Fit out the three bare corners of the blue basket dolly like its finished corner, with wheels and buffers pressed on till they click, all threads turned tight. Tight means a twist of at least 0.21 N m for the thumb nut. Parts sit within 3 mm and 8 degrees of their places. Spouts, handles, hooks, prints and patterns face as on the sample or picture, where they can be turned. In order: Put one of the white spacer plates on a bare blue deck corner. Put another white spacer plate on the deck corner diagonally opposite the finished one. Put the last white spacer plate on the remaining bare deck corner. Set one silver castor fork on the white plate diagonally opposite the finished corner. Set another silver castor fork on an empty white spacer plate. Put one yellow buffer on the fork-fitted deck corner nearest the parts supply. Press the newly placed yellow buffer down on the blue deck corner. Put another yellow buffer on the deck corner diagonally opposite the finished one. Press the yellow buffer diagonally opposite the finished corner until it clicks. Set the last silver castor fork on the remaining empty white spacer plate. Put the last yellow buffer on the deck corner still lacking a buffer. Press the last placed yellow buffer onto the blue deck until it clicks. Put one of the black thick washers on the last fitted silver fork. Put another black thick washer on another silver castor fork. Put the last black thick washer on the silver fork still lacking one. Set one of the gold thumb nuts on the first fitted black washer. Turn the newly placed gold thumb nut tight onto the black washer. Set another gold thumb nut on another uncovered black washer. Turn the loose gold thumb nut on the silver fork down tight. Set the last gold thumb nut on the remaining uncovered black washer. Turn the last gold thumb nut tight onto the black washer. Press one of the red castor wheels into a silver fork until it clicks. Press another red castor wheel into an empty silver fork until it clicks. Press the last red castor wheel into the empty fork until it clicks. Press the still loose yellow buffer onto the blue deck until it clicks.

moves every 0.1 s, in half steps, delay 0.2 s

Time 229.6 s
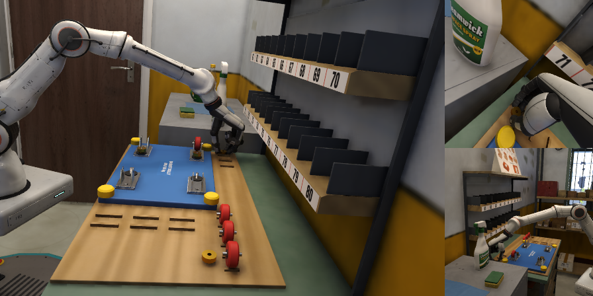C518 R512598544495600504593503537019t522545676i534585678m509587678r486557590l470556581e391509488

R497492492514520484500r500501496l500501497
R490474487513522482500r499501496l500501497
R487446478508520483500
R482428457502514486500i498489496r499501497l500501497
R476432440499504494500
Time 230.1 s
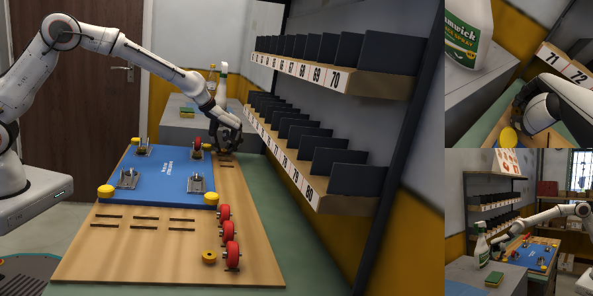C518 R512596543506599513596491525019t521546676i534586678m509587679r486557584l470558575e384504486

R474452422496494499500
R474468408496486503500m500489495r500502499l500501499
R473482401495480507500
R473488401495476507500
R474492394495472507500i498490497r499502499
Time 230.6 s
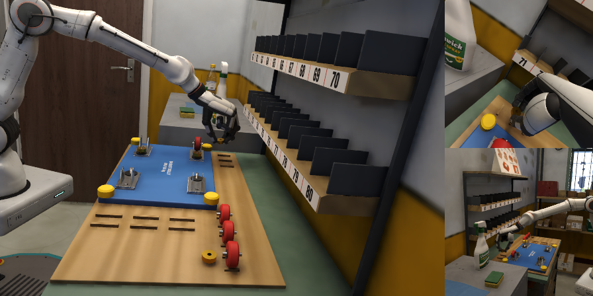C518 R506581526512598513596485523019t521546676i534585678m508587678r486559581l469559573e371496478

R474496381493470509500
R474498375493468509500
R474502375493466509500
R474506377493464509500
R475506384493462509500
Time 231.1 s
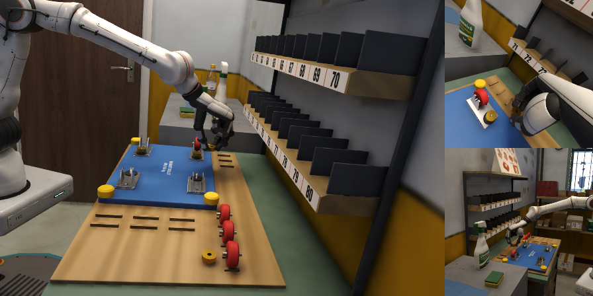C518 R499580496504599509588492547019t521546676i534585678m509587678r485561580l469560572e368495469

R477508400493464509500
R480508421495468507500
R487510448495476505500
R492510471497486504500
R495508489497494504500
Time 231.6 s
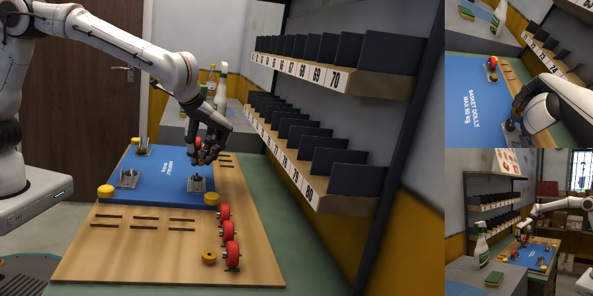C518 R492582468496600504569500572019t521546676i534585678m509587678r485561580l469560572e376498461

R497504496
R498500500500498502500
hold
hold
hold
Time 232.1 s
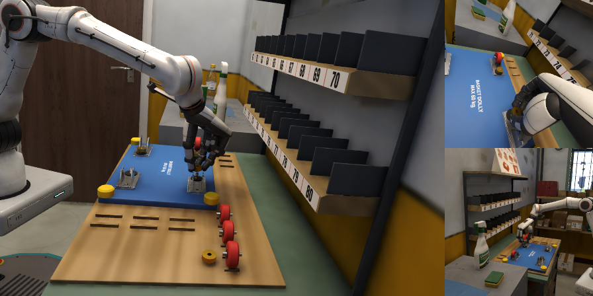C518 R491584464493600502564503577019t521546676i534585678m509587678r485561580l469560572e379500459

hold
R500506500
R500514500
R500516500
R498510500
R498512500
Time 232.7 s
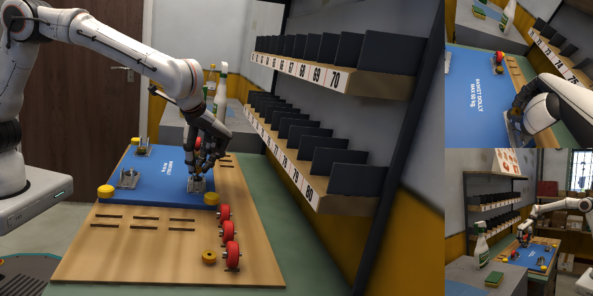C518 R491586464493600502564503577019t521546676i534585678m509586678r485561580l469560572e380500459

hold
R498498500500500498500
hold
hold
R498504500
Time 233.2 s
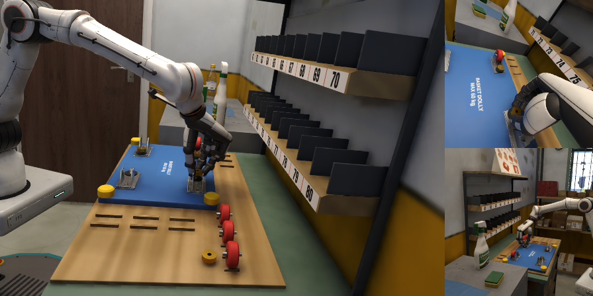C518 R491588464493600502564503577019t521546676i534585678m509587678r485561580l469560572e380500459

R498508500500504500500
R498506500500518500500
R498502498500532500500
R496502497500548500500
R496502499498560500500
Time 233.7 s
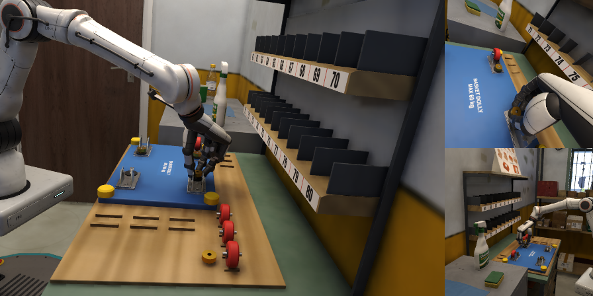C518 R491589464493600503571503571019t521545676i534585678m509586678r485561580l469560572e379500460

R496502499498564500500
R496502499498560498500
R496502499498550498500
R496502499498538500500
R498502500498526500500
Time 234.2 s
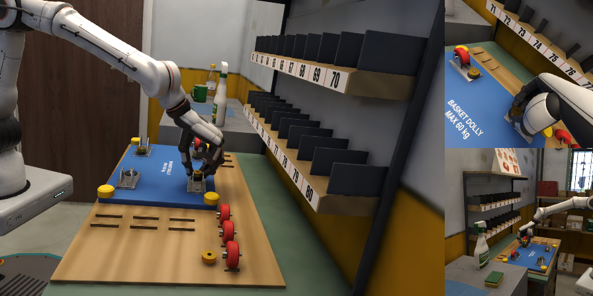C518 R491589464496600506598503522019t521545676i534585678m509586678r485561580l469560572e365494465

R498500500498516500500
hold
hold
hold
Rt501511497i499495498m500495498
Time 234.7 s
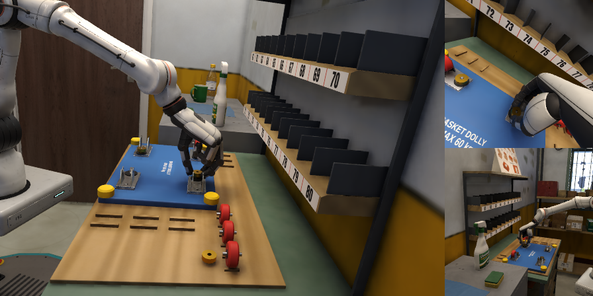C518 R491589464497600506600503508019t521545676i534585678m509586678r485561580l469560572e362493466

Rt499500500i500499500m500499500
Rt500499500i500501500m500501500
Rt500499500i500502500m500501500
Rt500499500i500502500m500502500
Rt500498500i500503500m500503500
R498500500t501493500i500509500m500507500r500497504l501497503
Rt501494500i500507500r501496505l500498504
Rt501498500r500500507l501497508
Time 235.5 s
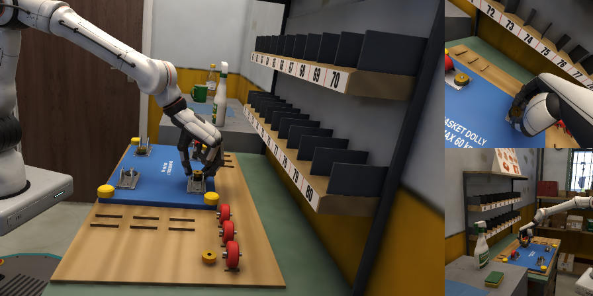C518 R491590464497600505600503508026t521542677i534589678m509590678r485561580l469560572e362493466

Rm500501500r500499505l501499505
R498496500497500496500t500501500
R496494499491500489500m500499500r500500503l500500502
R498494502492500487500r500501504l500500502
R502496502495500493500r500500503l500500502
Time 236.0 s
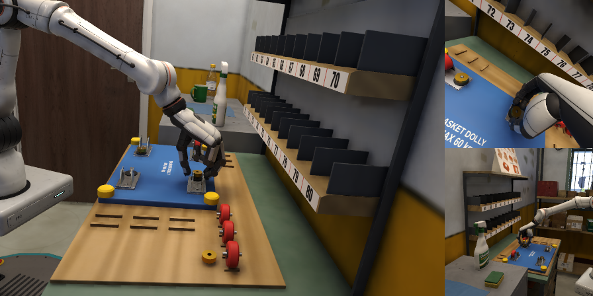C518 R491589464500600502600500508035t521538677i534595678m509595678r486558588l469556580e360493467

R513500512r500500503l501500502
R524500531r500499502l501500502
R540500536r500499502
R560498518t501505499l501499502
R557498483t500508499
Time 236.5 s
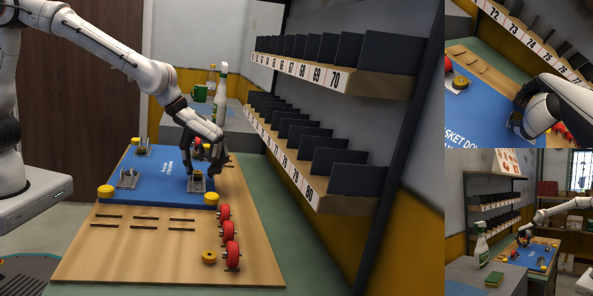C518 R495589469502600500600498508040t521533677i534595678m509594678r486558593l470556583e362493468

R532498446t497508499
R495498435501500496500t495504499
R456500452t494500500
R439498488t496498500
R442498523t499494501
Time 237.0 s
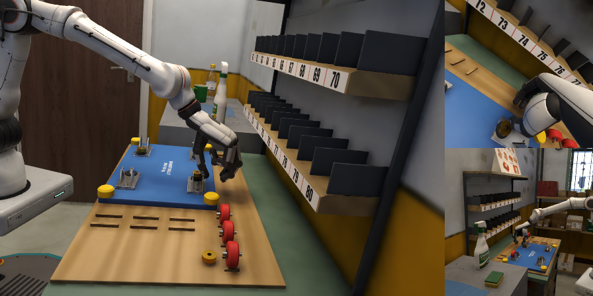C518 R502590461503600500600497508029t521544676i534595678m509594678r486557594l470555585e370495466

R468500544t502493501
R501500555t506495502
R534500545t507500501
R560500520t507505500
R559500484t504510499
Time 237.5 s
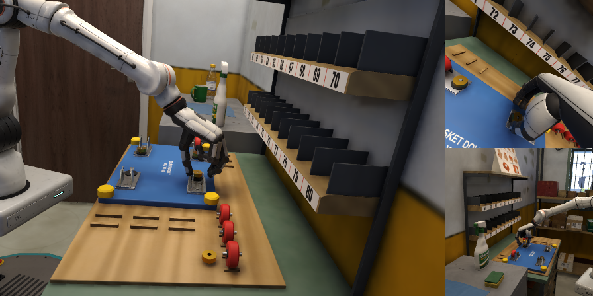C518 R495590468504600500600496508042t518531678i534595678m509594678r486557594l470555585e361493467

R534498446t499510498
R494496437t495506498
R456498454t493501499
R439500488t494497501
R442500523t497493502
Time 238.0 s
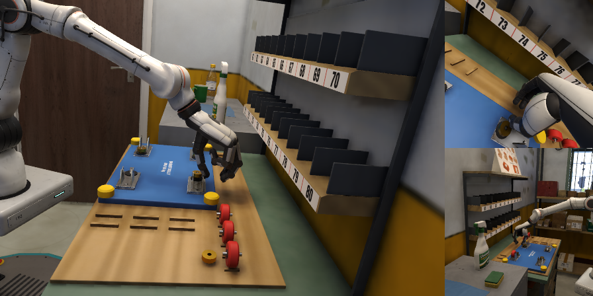C518 R502590461503600500600497508028t524545675i534595678m509594678r486557594l470555585e370495466

R468502544t501491502
R500502557t506493502
R535500543t508499501
R560498520t507505500
R557498483t503509499
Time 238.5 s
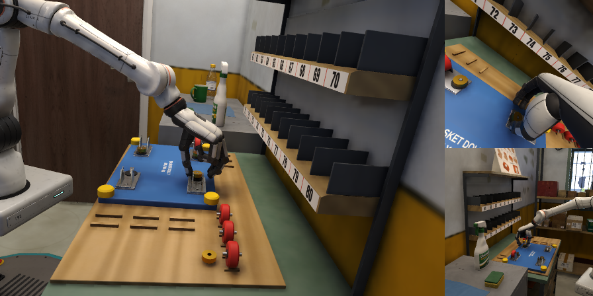C518 R495590468504600500600496508043t518531678i534595678m509594678r486557594l470555585e361493467

R533498448t499510498
R494498437t495506498
R458500452t493501499
R439500486t494496500
R440500522t497492502
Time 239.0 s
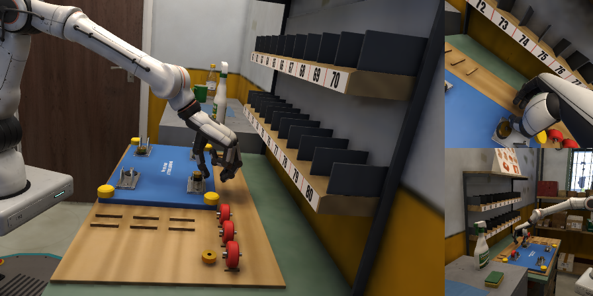C518 R501590460503600500600497508026t523547674i534595678m509594678r486557594l470555585e368495466

R466500546t500491502
R502502557t505493502
R537500543t507498501
R560500518t507504500
R557498483t503509499
